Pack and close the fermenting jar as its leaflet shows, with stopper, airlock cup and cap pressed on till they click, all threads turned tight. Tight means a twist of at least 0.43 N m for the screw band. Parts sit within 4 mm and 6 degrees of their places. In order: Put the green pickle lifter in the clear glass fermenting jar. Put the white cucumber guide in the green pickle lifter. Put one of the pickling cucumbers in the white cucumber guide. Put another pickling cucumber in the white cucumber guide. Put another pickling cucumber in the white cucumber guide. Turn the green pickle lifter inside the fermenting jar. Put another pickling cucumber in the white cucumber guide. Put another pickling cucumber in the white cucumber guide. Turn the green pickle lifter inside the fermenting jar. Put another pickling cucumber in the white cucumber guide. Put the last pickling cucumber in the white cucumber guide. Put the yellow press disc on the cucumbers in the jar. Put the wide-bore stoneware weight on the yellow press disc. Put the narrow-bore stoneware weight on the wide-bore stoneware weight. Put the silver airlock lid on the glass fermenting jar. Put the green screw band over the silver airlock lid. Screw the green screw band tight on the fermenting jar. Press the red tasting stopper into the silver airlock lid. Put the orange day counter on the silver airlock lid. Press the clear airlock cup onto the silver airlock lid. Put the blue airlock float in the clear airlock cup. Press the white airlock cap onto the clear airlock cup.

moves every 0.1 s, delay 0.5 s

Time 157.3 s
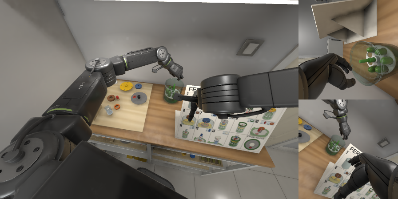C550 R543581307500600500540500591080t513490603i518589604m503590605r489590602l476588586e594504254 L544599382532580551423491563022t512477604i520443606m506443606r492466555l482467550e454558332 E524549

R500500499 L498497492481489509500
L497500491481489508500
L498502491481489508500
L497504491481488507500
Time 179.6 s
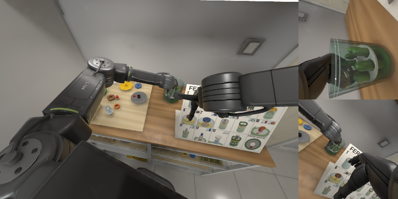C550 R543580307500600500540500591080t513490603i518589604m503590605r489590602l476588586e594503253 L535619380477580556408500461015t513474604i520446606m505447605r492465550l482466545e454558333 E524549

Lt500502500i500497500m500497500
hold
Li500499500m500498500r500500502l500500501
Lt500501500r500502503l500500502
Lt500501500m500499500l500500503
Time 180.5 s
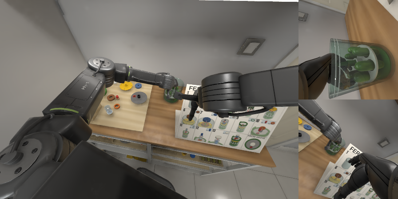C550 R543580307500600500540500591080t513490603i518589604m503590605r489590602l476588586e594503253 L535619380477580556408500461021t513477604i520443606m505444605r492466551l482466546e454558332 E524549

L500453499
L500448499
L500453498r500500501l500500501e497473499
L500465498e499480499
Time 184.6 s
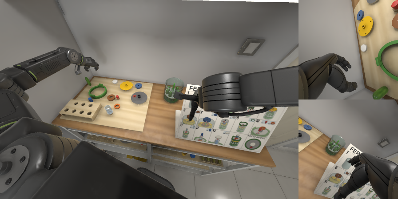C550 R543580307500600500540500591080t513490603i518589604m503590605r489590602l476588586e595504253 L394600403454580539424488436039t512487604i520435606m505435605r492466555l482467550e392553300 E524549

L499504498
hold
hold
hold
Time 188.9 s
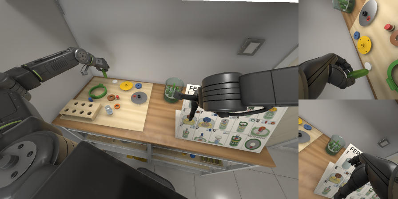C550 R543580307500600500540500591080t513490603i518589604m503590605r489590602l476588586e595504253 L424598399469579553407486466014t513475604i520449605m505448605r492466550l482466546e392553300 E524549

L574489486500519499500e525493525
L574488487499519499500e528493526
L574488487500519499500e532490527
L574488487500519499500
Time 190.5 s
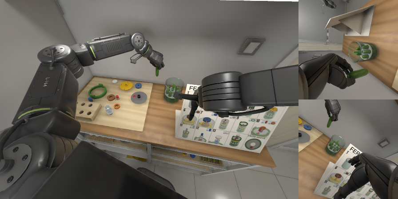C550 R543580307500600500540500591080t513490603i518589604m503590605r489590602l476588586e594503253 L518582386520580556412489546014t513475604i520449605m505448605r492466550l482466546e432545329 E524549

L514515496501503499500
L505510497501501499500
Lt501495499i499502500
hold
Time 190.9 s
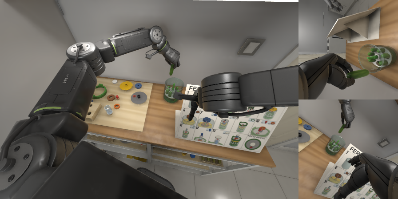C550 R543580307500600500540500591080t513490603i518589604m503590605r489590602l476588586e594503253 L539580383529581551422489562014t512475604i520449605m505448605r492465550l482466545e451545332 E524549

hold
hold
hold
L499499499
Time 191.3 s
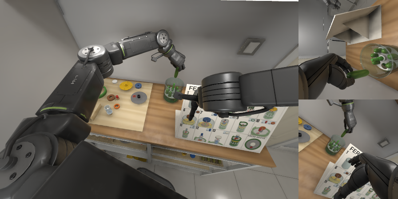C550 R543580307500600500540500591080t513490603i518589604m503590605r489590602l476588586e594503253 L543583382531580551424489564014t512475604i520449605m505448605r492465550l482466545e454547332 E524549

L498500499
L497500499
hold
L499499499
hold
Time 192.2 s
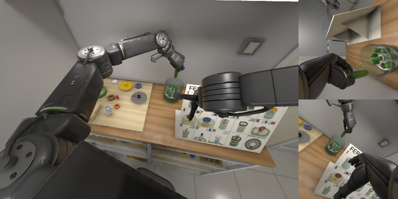C550 R543580307500600500540500591080t513490603i518589604m503590605r489590602l476588586e594503253 L542584382531580551424489564014t512475604i520448606m505448605r492465550l482466545e453548332 E524549

L500519498493497502500
L500531498493497502500
L500544498495498501500
L500552498497498501500e505525499
L499557498e507527500
L499556498e506528498
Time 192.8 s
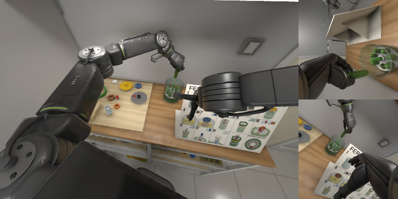C550 R543580307500600500540500591080t513490603i518589604m503590605r489590602l476588586e594503253 L542585382530582548423491563014t512475604i520448606m505448605r492465550l482466545e455548332 E524549

L499548498e507526498
L499539498e507522498
L500528498e506515498
L499520498
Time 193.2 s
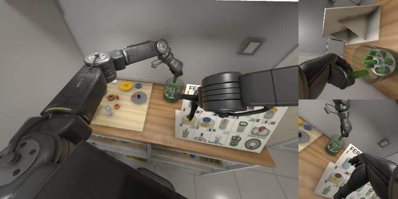C550 R543580307500600500540500591080t513490603i518589604m503590605r489590602l476588586e594503253 L542599382528585544422493562014t512475604i520448606m505448605r492465550l482466545e456556332 E524549

L500511498
hold
hold
hold
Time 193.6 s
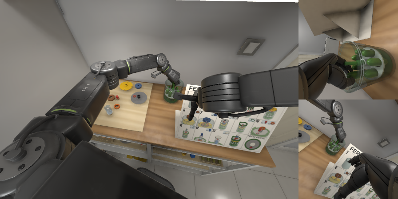C550 R543581307500600500540500591080t513490603i518589604m503590605r489590602l476588586e594503253 L542614382527585544421493561014t512475604i520448606m505448605r492465550l482466545e457563332 E524549

hold
Lt501496499i500502499m500502500
Lt500499500i500501500m500501500
Lt500501500i500499500m500499500
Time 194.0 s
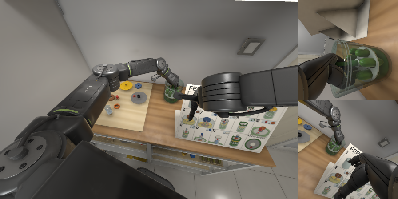C550 R543580307500600500540500591080t513490603i518589604m503590605r489590602l476588586e594503253 L542617382527585545421493561014t512475604i520448606m505448605r492465550l482466545e458564332 E524549

Lt500501500i500498500m500498500
Lt500502500i500498500m500497500
Lt500502500i500497500m500497500
Lt500501500
Lt500499500m500497500
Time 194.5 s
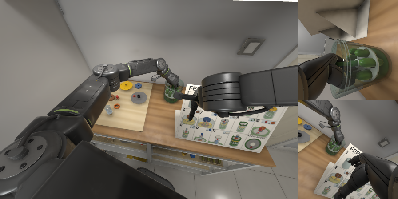C550 R543580307500600500540500591080t513490603i518589604m503590605r489590602l476588586e594503253 L542617382527585544421493561015t512475604i520448606m505448605r492465550l482466545e458564332 E524549

Lt500499500
Lm501498501
L499498499m501498501
L499489499
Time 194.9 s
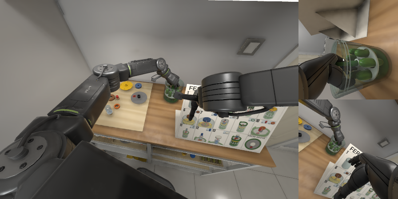C550 R543580307500600500540500591080t513490603i518589604m503590605r489590602l476588586e594503253 L542617382527585544421493561019t512477604i520446606m505446605r492465550l482466545e458564332 E524549

L499478499
L500462499i500499500r500500501l500500501
L500452498i500498500r500501502
L500452498t500501500r500502503e499474502
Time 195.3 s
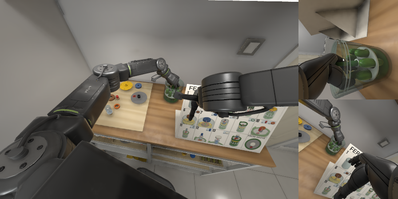C550 R543580307500600500540500591080t513490603i518589604m503590605r489590602l476588586e594503253 L542617382527585544421493561020t512477604i520445606m505444605r492465550l482466545e458564332 E524549

L500460498i500499500l500500501
L499473499r500500502l501502503
Lr500500502
Ll500500501
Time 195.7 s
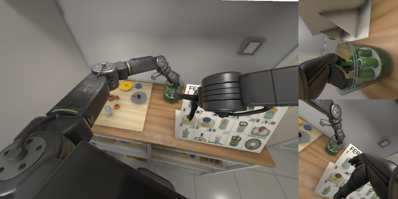C550 R543580307500600500540500591080t513490603i518589604m503590605r489590602l476588586e594503253 L542612382527585545421493561021t512477604i520444606m506443605r492465550l482466545e457561332 E524549

Ll500500502
Lr500499501
L500499498
hold
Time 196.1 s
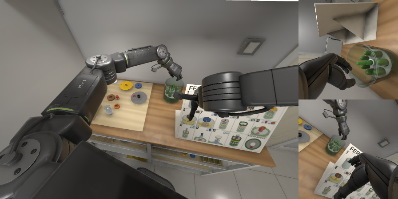C550 R543580307500600500540500591080t513490603i518589604m503590605r489590602l476588586e594503253 L542599382527585545421493561022t512478604i520443606m506443605r492467553l482467547e456554333 E524549

hold
L491498501499496500500t500506501i500495500m500495500
L481495503497492501500t500510501i500491500m500490500
L468493507495486502500t500509500
L457491510493482503500
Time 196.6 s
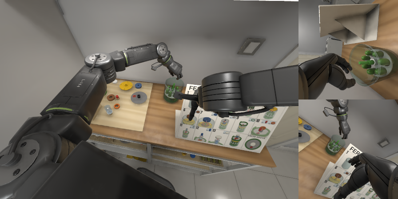C550 R543580307500600500540500591080t513490603i518589604m503590605r489590602l476588586e594503253 L542598382527585544421493561022t512478604i520443606m506443605r492466555l482467550e455553333 E524549

L451491511491479503500
L448492512490478502500e467489496
L447495512490477502500
L446498513490477502500
L446501513490477502500
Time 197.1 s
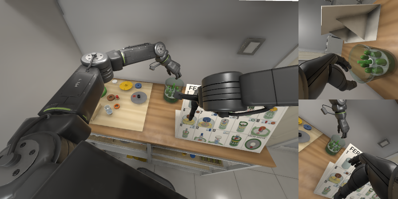C550 R543580307500600500540500591080t513490603i518589604m503590605r489590602l476588586e594503253 L537597383524587544417494556037t512485605i520436606m506435606r492466555l482467550e451552332 E524549

L445503513490477501500
L445506513490477500500
L445508513490476500500e474498491
L446511513490476500500
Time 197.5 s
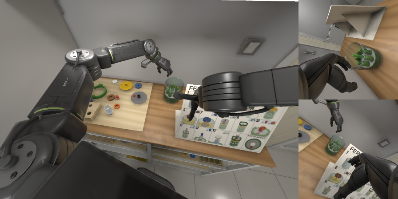C550 R543580307500600500540500591080t513490603i518589604m503590605r489590602l476588586e594503253 L522595387512591540407496537041t512487604i520434606m506433605r492466555l482467550e441549331 E524549

L446512513490476499500
L446515513491477499500
L445517513491477498500
L445520513491477498500
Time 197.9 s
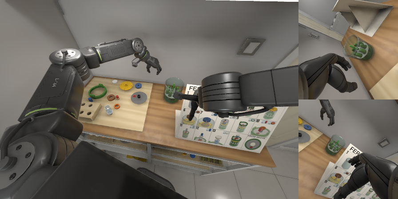C550 R543580307500600500540500591080t513490603i518589604m503590605r489590602l476588586e594503253 L505596391502595531401498513041t512487604i520434606m506433605r492466555l482467550e431549329 E524549

L445522513491477497500
L445523513491476496500e487509495
L445525513492476496500
L447528513492478496500
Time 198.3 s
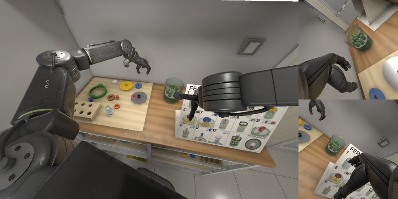C550 R543580307500600500540500591080t513490603i518589604m503590605r489590602l476588586e594503253 L486601396496598519401499485041t512487604i520434606m506433605r492466555l482467550e421550325 E524549

L451532511493480496500
L465533508495485497500
L479532504
L491523501
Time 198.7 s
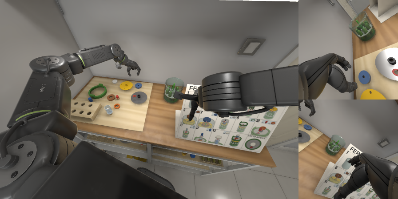C550 R543580307500600500540500591080t513490603i518589604m503590605r489590602l476588586e594503253 L471607399496599510407500464041t512487604i520434606m506433605r492466555l482467550e418552323 E524549

hold
hold
hold
hold
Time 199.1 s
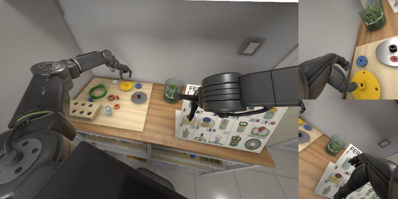C550 R543580307500600500540500591080t513490603i518589604m503590605r489590602l476588586e594503253 L455618403500600500417500443041t512487604i520434606m506433605r492466555l482467550e416558322 E524549

hold
hold
hold
L502498498
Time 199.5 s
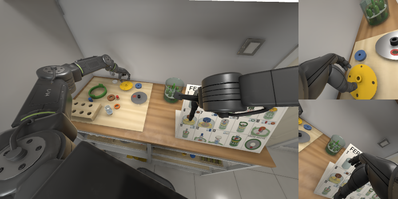C550 R543580307500600500540500591080t513490603i518589604m503590605r489590602l476588586e594503253 L453623403500600500419500442041t512487604i520434606m506433605r492466555l482467550e417560322 E524549

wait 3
L501510498t500497500i500504500m500503500
L501521497t500491500i500509500m500509500
L501529497t500488500i500513500m500512500
L501530498t500489500i500513500m500513500
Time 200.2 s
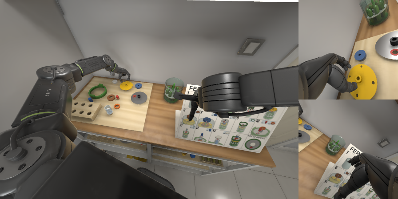C550 R543580307500600500540500591080t513490603i518589604m503590605r489590602l476588586e594503253 L454623403500600500419500442041t512487604i520434606m506433605r492466555l482467550e417560322 E524549

L501522498t500491500i500507499m500506499
Lt500497500i500504499m500506499
Lt501500499i500503499m500501499
Lt502492498i499506499m499504499l500500499
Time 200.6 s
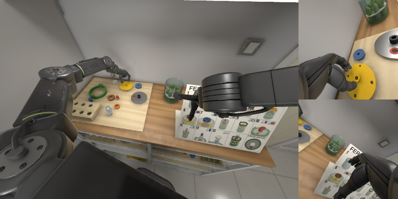C550 R543580307500600500540500591080t513490603i518589604m503590605r489590602l476588586e594503253 L454626403500600500419500442031t512483604i520439606m506438606r492466555l482467550e417561322 E524549

Lt502490497i499506499m499504499r499500498l500500498
Lt502488497i499506499m499505499
Lt502487496i499507498m500505498r500500497l501500498
Lt502486496i499508497m500506498l501500498
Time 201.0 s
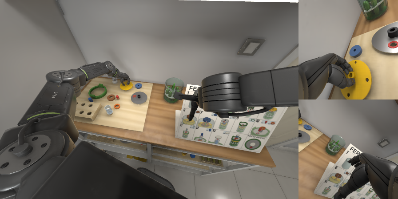C550 R543580307500600500540500591080t513490603i518589604m503590605r489590602l476588586e594503253 L454633403500600500419500442017t512477605i520448605m506447605r492466555l482467550e419565323 E524549

Lt502485496i498509497r500500498
Lt502484495i498509497m500507498r500499498l500499498
Lt502482494m500507497
Lt502481494i498510497m500508497r500499498
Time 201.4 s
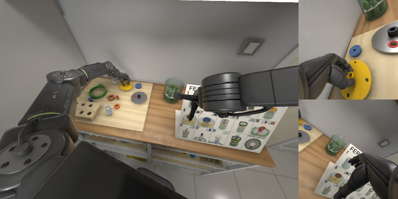C550 R543580307500600500540500591080t513490603i518589604m503590605r489590602l476588586e594503253 L454633403500600500419500442015t512476604i520449606m505448605r491466553l482467548e419565323 E524549

Lt503480493i498511496l500499499
hold
Lt503478492i498512496m499509496r500499498l500499498
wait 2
L501486498e499489502
L503473498t503480493r499499499e495483500
L515457494e490474498
L528448489t502484495i498508497m500507497e489471496
L542445484t502487496i498507497m500506497e493470499
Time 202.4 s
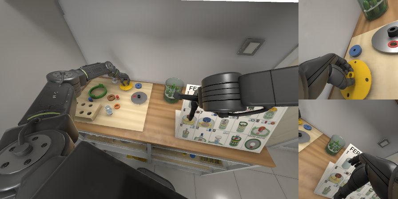C550 R543580307500600500540500591080t513490603i518589604m503590605r489590602l476588586e594503253 L454633403500600500419500442014t512476604i521450606m505449605r492465548l482465543e419565323 E524549

L549446481t502485496i498508497e499471501
L555450480t502483495m500508497e503473501
L559453479t503480493i498510496m499509496e509474504
L562457478t503479493e515476507
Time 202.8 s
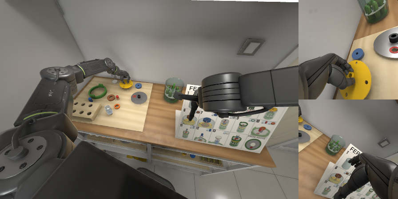C550 R543580307500600500540500591080t513490603i518589604m503590605r489590602l476588586e594503253 L457623402500600500419500442013t512476604i521451606m505449605r491464547l482465543e417559322 E524549

L565462476t503480493i497510496m499509496e520478509
L567468475i497510496e525478510
L569473475m500510496
L571477475
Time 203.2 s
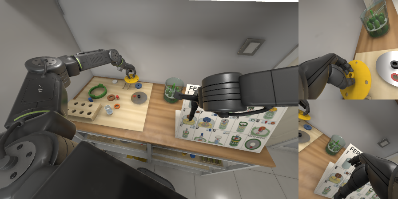C550 R543580307500600500540500591080t513490603i518589604m503590605r489590602l476588586e594503253 L470610398500600500419500442014t512476604i521450606m506448605r491464547l482465543e415552322 E524549

L571481474t503479492i498511496
L572484474500501499500t503482494i498510497m500508497e544484512
L572488474t502485495i499508497m500507497e547484510
L573491473t502483495i498510497m500508497
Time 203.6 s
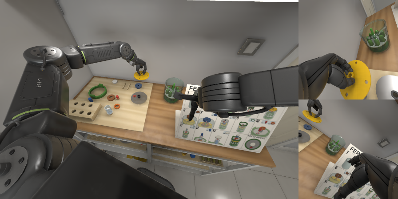C550 R543580307500600500540500591080t513490603i518589604m503590605r489590602l476588586e594503253 L490598391500600500419500442013t512475604i520450605m505448605r491464547l482465543e420545324 E524549

L572496474t502487496i499508497m499507497
L567503475m499506497
L558512479t502486496m499507497
L540521485t503484495i498508497e536506503
